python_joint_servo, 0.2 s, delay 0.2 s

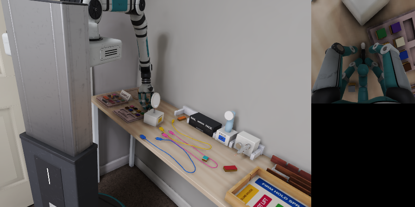R joints -1 79 79 158 -38 119, 546 -47 28, -23 -24 -94, 11 96 -27, 30, tips 0 -36 147, 35 -11 147, 8 10 148, 12 -17 93, -10 -2 147. Torso joints 929. Base. Camera -567 -613 625, 83 38 -42, 45 -89 9
arm.servo_j([-0.021, 1.375, 1.383, 2.757, -0.659, 2.071])
arm.gripper.move(0.030)
arm.move_thumb(0.000, -0.036, 0.147)
arm.move_index(0.035, -0.011, 0.147)
arm.move_middle(0.008, 0.010, 0.148)
arm.move_ring(0.012, -0.017, 0.093)
arm.move_little(-0.010, -0.002, 0.147)
torso.move(0.929)
base.move(0.000, 0.000, 0.000)

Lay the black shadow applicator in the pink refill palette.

arm.servo_j([-0.021, 1.362, 1.393, 2.758, -0.663, 2.069])
arm.gripper.move(0.015)
arm.move_index(0.034, -0.011, 0.147)
arm.move_middle(0.002, 0.005, 0.144)
arm.move_ring(0.012, -0.017, 0.094)
arm.move_little(-0.004, 0.002, 0.143)
